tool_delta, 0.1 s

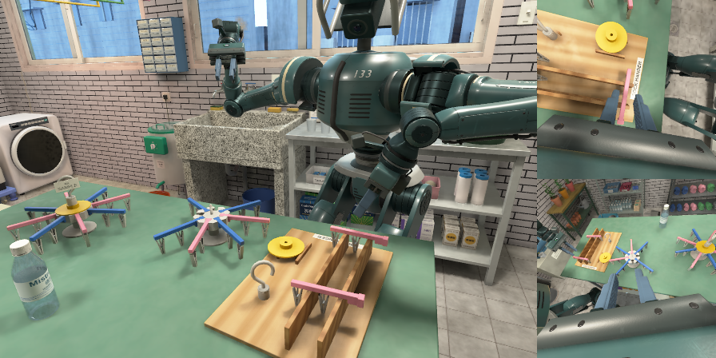R -134 71 1022, -4 61 -79, -100 0 5, 30. L 193 333 645, -39 89 22, 50 0 87, 26. Base. Camera 462, -1 37 93, 100 4 0

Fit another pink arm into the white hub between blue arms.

R500500500500500500500 L461504498502496496500 B500500500
